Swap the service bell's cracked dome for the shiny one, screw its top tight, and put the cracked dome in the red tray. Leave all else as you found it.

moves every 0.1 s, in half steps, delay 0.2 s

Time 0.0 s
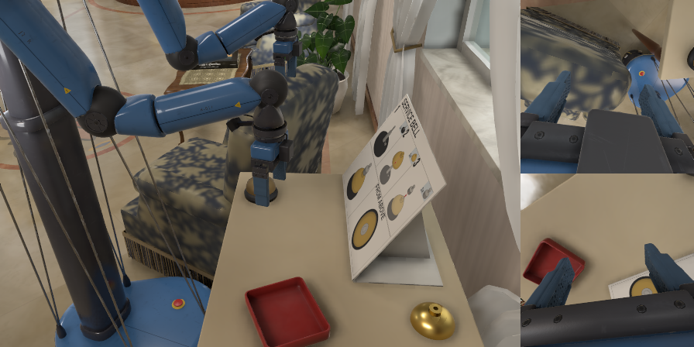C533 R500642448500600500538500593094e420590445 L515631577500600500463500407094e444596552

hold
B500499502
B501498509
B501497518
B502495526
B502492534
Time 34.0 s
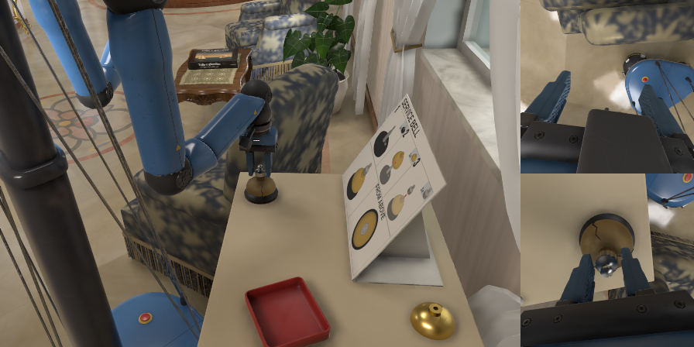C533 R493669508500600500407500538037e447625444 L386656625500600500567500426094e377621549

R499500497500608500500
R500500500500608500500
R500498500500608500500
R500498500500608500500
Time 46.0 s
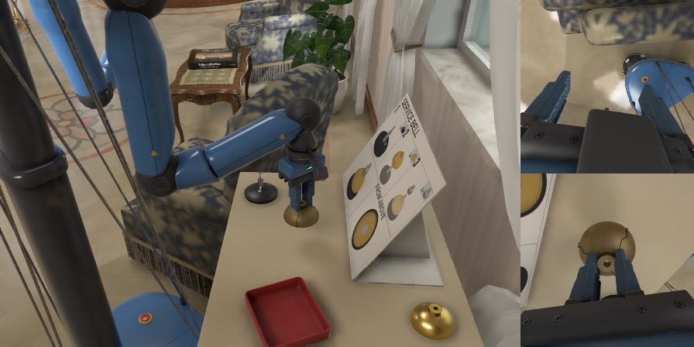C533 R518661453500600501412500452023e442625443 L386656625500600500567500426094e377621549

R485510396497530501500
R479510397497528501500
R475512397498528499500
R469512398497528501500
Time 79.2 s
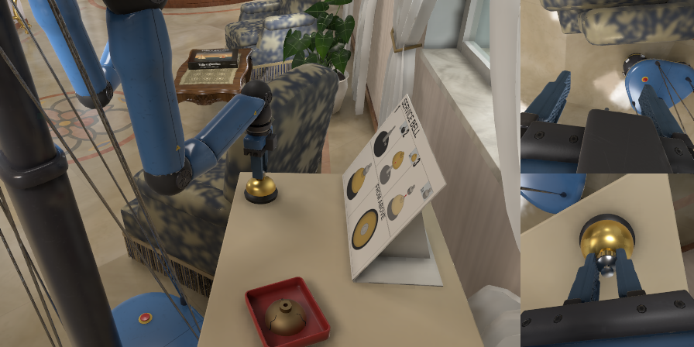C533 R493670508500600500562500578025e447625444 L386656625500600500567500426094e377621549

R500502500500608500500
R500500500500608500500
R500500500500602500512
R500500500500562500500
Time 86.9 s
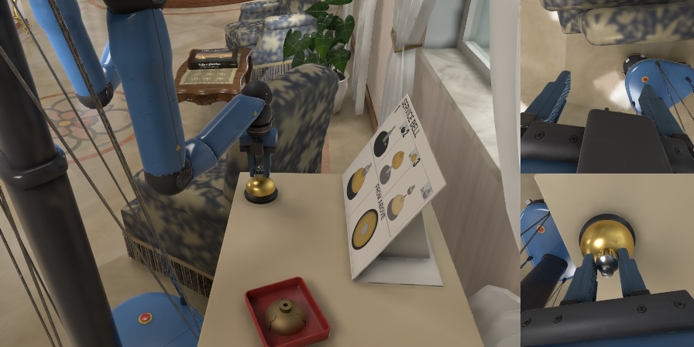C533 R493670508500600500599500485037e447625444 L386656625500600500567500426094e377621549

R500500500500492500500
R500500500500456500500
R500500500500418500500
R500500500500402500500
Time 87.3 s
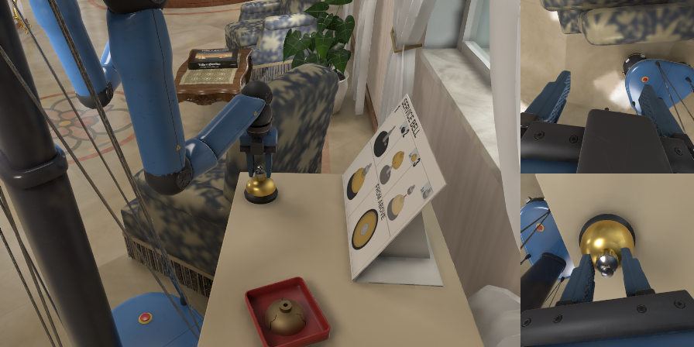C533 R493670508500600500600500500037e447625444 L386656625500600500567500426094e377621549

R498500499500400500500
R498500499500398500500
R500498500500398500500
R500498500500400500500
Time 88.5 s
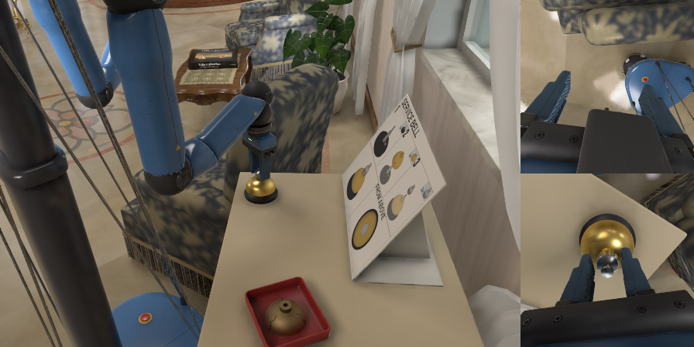C533 R493670508500600500431500572037e447625444 L386656625500600500567500426094e377621549

R500498500500400500500
R500500500500400500500
R500500500500398500500
R498500499500398500500
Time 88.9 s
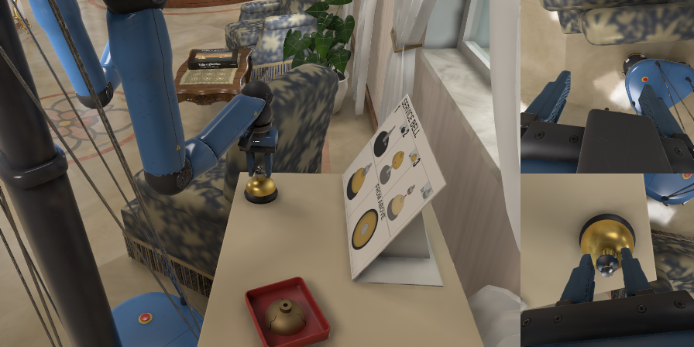C533 R493670508500600500400500492037e447625444 L386656625500600500567500426094e377621549

R498500499500400500500
R500500500500400500500
R500500500500398500500
R500500500500398500500
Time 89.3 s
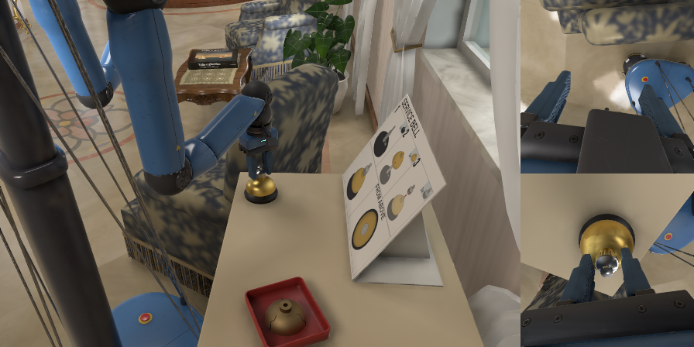C533 R493670508500600500428500431037e447625444 L386656625500600500567500426094e377621549

R500500500500398500500
R500498500500400500500
R500498500500400500500
R500500500500398500500
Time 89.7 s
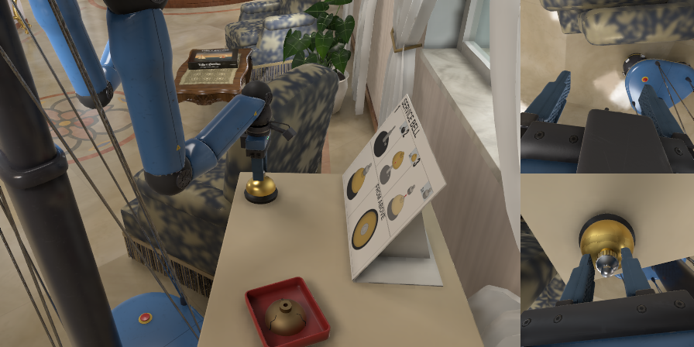C533 R493670508500600500498500400037e447625444 L386656625500600500567500426094e377621549

R500500500500406500500
R500500500500442500500
hold
hold
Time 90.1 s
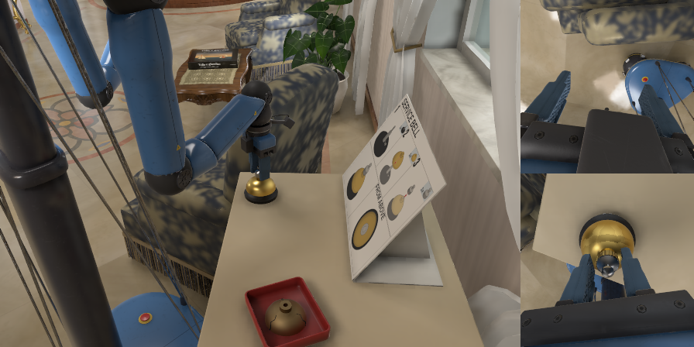C533 R493670508500600500558500419037e447625444 L386656625500600500567500426094e377621549

hold
R501498498500500500463
hold
R500500500
hold
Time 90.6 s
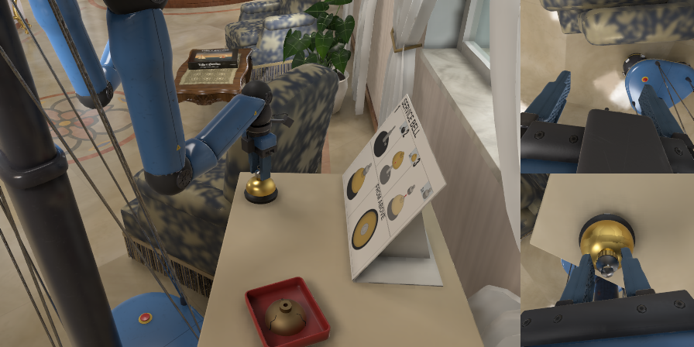C533 R493670508500600500559500419037e447625444 L386656625500600500567500426094e377621549

hold
hold
R500500500500524500500
R500502500500570500500
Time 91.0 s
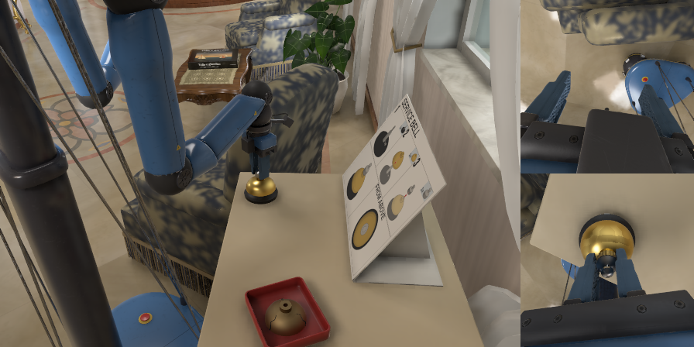C533 R493670508500600499557500418025e447625444 L386656625500600500567500426094e377621549

R500504500500598500500
R500504500500606500500
R500506500501608498500
R500506500501608498500
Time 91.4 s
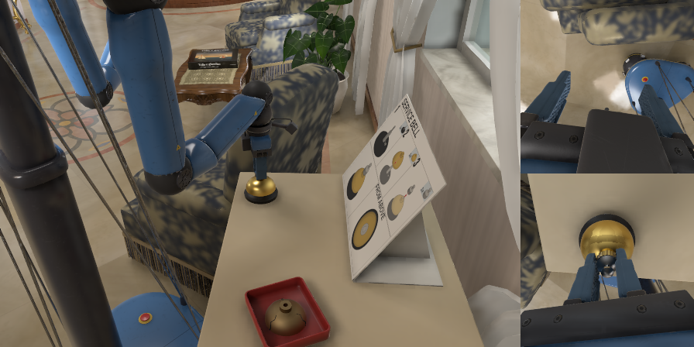C533 R493670508500600500497500400025e447625445 L386656625500600500567500426094e377621549

R500506500500608500500
R500506500500608500500
R500506500500608500500
R500506500500608500500
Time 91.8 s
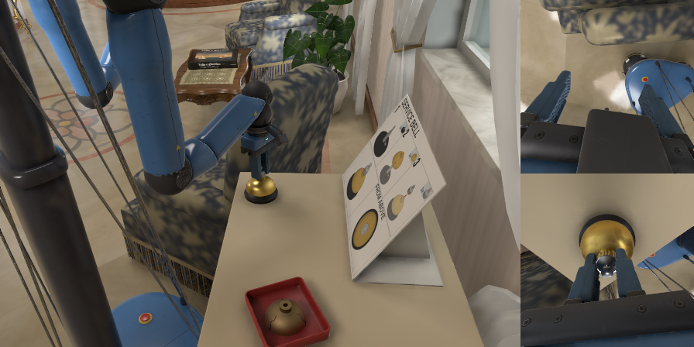C533 R493670508500600500424500435025e447625444 L386656625500600500567500426094e377621549

R500506500500608500500
R500506500500608500500
R500506500500608500500
R500506500500608500500
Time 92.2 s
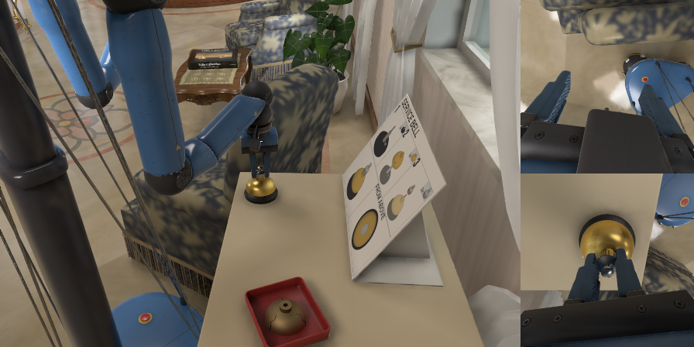C533 R493670508500600500401500512025e447625444 L386656625500600500567500426094e377621549

R500506500500610500500
R500506500500610500500
R500506500500608500500
R500506500500606500500
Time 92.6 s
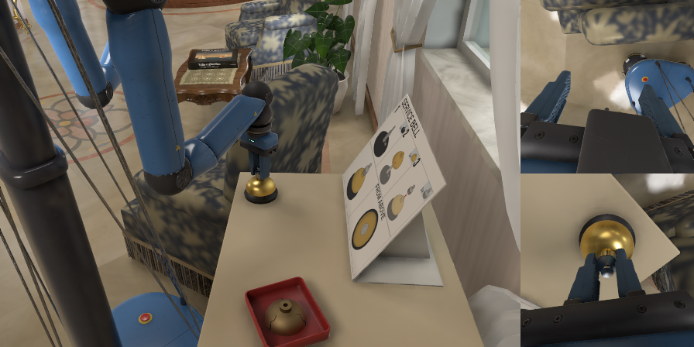C533 R493670508500600500443500582025e447625444 L386656625500600500567500426094e377621549

R500506500500608500500
R500506500500610500500
R500506500500608500500
R500508500500608500500
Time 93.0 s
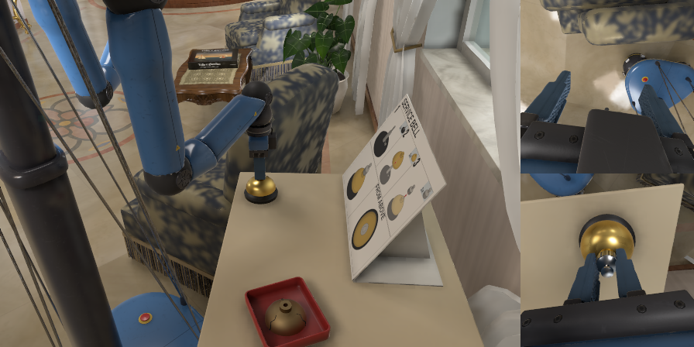C533 R493670508500600500522500598025e447625444 L386656625500600500567500426094e377621549

R500508500500592500500
R500510500500562500500
R500510500500544500500
R500510500500540500500
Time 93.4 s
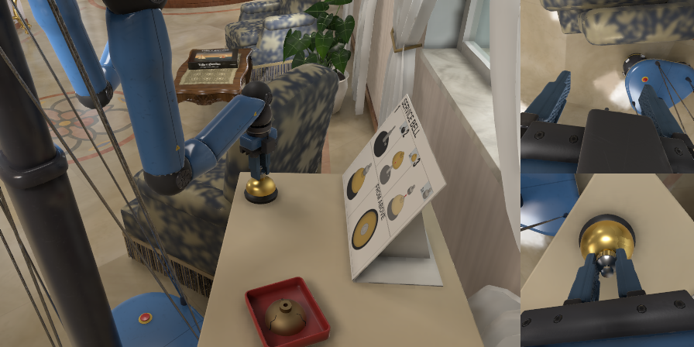C533 R493670508500600500577500563025e447625444 L386656625500600500567500426094e377621549

R500510500500540500500
R501510498500540500500
R501510498499532502500
hold
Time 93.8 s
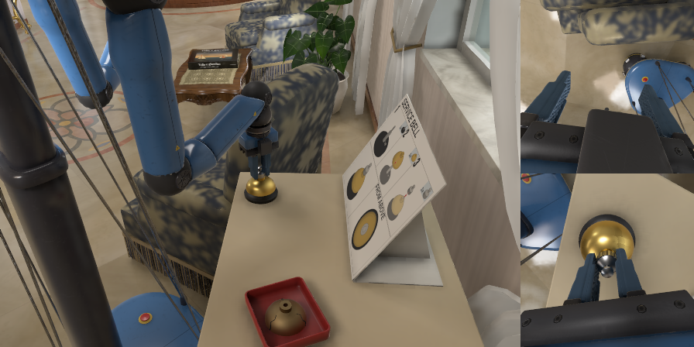C533 R493670508500600501592499539025e447625444 L386656625500600500567500426094e377621549

hold
R501506498
R501502498500504500535
hold
hold
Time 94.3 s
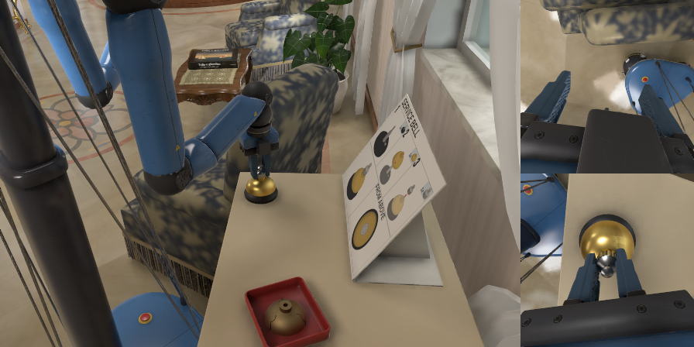C533 R493670508500600500594500534025e447625444 L386656625500600500567500426094e377621549

hold
hold
hold
hold
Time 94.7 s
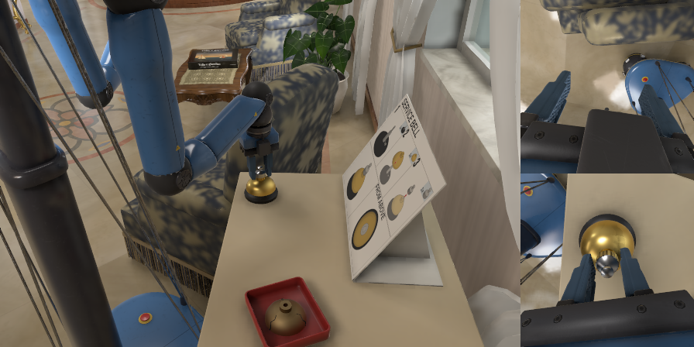C533 R493671508500600500595500533050e447625444 L386656625500600500567500426094e377621549

hold
R498496499
R498478499
R500458500
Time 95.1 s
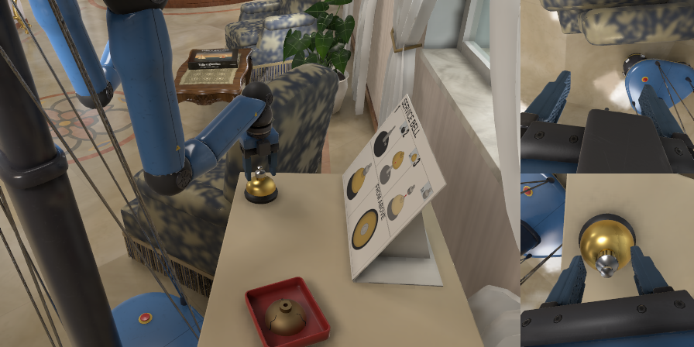C533 R493670507500600500595500532060e447625444 L386656625500600500567500426094e377621549

R501436503505500496500
R502422504510500492500
R502430501512500491500
R502448501512500491500
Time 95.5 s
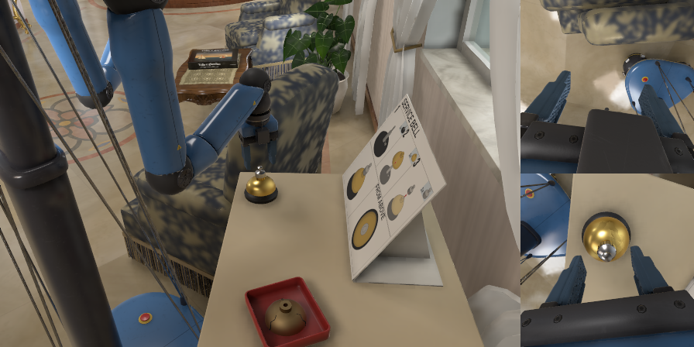C533 R494657508503600504595496532060e447625445 L386656625500600500567500426094e377621549

R502474501508500495500
hold
hold
hold
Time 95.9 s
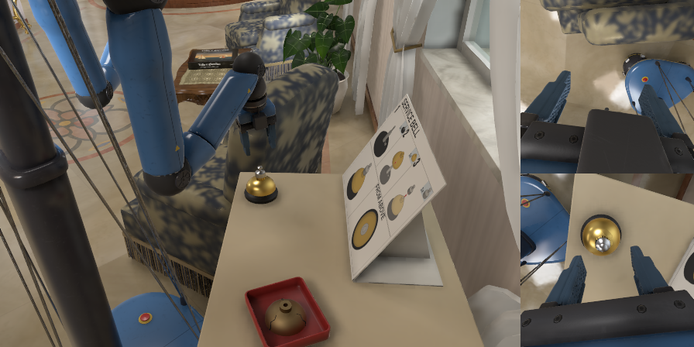C533 R494650508507599510594490532060e447625444 L386656625500600500567500426094e377621549

hold
hold
hold
hold
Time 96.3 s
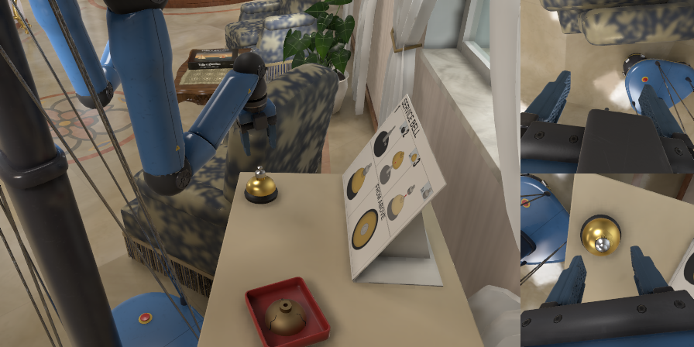C533 R494650508507599510594490532060e447625444 L386656625500600500567500426094e377621549

hold
hold
hold
hold
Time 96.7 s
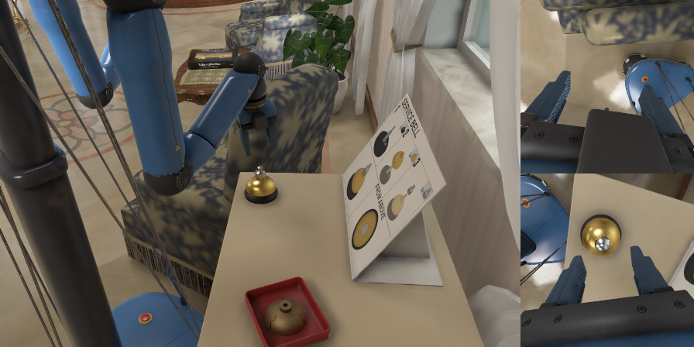C533 R494650508507599510594490532060e447625444 L386656625500600500567500426094e377621549

hold
hold
hold
hold
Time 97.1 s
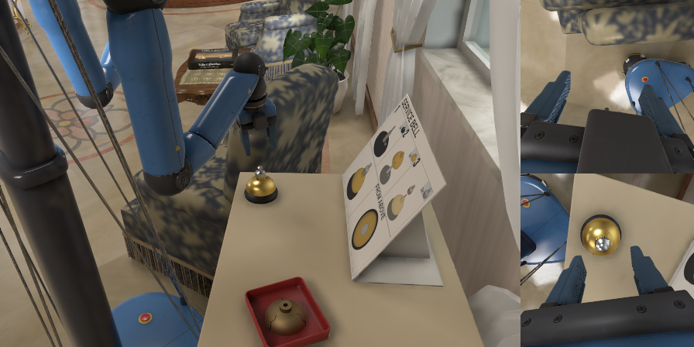C533 R494650508507599510594490532060e447625444 L386656625500600500567500426094e377621549

done
